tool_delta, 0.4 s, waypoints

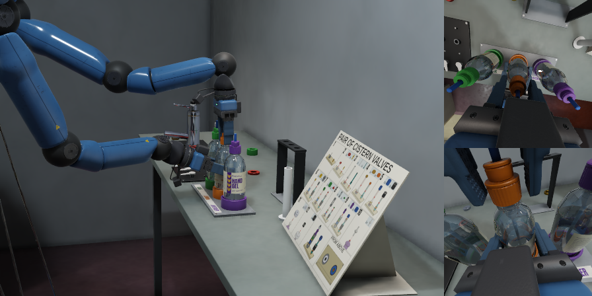R 22 468 1734, 91 34 24, 25 -1 -97, 62. L 18 371 1732, 5 100 2, 26 1 -97, 46. Base. Camera 1383, 0 23 97, 100 -2 0

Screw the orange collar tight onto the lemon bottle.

R500500500500500500495 L499500500501494441500 B500500500
